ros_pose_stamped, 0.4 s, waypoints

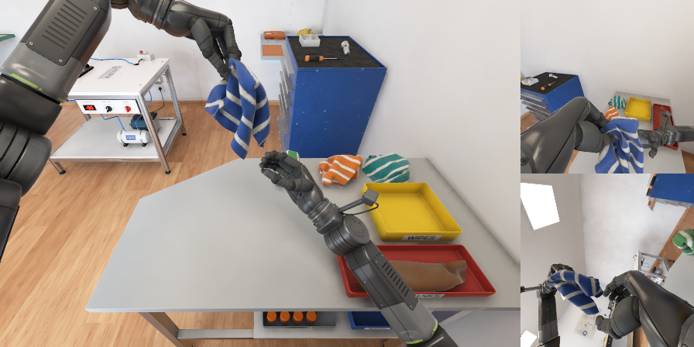R 478 -20 249, 0 87 48, 100 0 0, 36, tips 15 21 124, 21 72 125, 4 72 125, -13 73 121, -28 74 109. L 550 53 417, -32 -43 -84, -65 75 -14, 0, tips 13 -38 125, 20 -50 126, 3 -51 127, -13 -47 122, -28 -49 109. Base. Head 0 40. Camera 103 0 574, 73 0 -68, 0 -100 0
right_pose: {position: {x: 0.4782, y: -0.0199, z: 0.2492}, orientation: {x: -0.360, y: -0.358, z: -0.609, w: 0.609}}
right_gripper: {position: 0.0360}
right_thumb: {thumb_x: 0.0150, thumb_y: 0.0214, thumb_z: 0.1242}
right_index: {index_x: 0.0210, index_y: 0.0724, index_z: 0.1252}
right_middle: {middle_x: 0.0037, middle_y: 0.0724, middle_z: 0.1250}
right_ring: {ring_x: -0.0126, ring_y: 0.0727, ring_z: 0.1213}
right_little: {little_x: -0.0280, little_y: 0.0743, little_z: 0.1093}
left_pose: {position: {x: 0.5498, y: 0.0526, z: 0.4169}, orientation: {x: 0.320, y: -0.905, z: 0.157, w: 0.233}}
left_gripper: {position: 0.0000}
left_thumb: {thumb_x: 0.0126, thumb_y: -0.0385, thumb_z: 0.1251}
left_index: {index_x: 0.0196, index_y: -0.0503, index_z: 0.1256}
left_middle: {middle_x: 0.0033, middle_y: -0.0507, middle_z: 0.1271}
left_ring: {ring_x: -0.0130, ring_y: -0.0471, ring_z: 0.1218}
left_little: {little_x: -0.0280, little_y: -0.0490, little_z: 0.1094}
base: {forward: 0.0000, left: 0.0000, turn_left: 0.000}
head: {pan: 0.001, tilt: 0.697}

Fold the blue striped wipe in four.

right_pose: {position: {x: 0.4782, y: -0.0199, z: 0.2491}, orientation: {x: -0.360, y: -0.359, z: -0.609, w: 0.609}}
right_gripper: {position: 0.0361}
right_thumb: {thumb_x: 0.0151, thumb_y: 0.0212, thumb_z: 0.1242}
right_index: {index_x: 0.0210, index_y: 0.0725, index_z: 0.1251}
right_middle: {middle_x: 0.0037, middle_y: 0.0724, middle_z: 0.1249}
right_little: {little_x: -0.0280, little_y: 0.0745, little_z: 0.1093}
left_pose: {position: {x: 0.5491, y: 0.0517, z: 0.4167}, orientation: {x: 0.320, y: -0.905, z: 0.157, w: 0.233}}
left_thumb: {thumb_x: 0.0175, thumb_y: -0.0640, thumb_z: 0.1151}
left_index: {index_x: 0.0194, index_y: -0.0365, index_z: 0.1197}
left_middle: {middle_x: 0.0049, middle_y: -0.0411, middle_z: 0.1226}
left_ring: {ring_x: -0.0130, ring_y: -0.0470, ring_z: 0.1218}
left_little: {little_x: -0.0279, little_y: -0.0493, little_z: 0.1094}
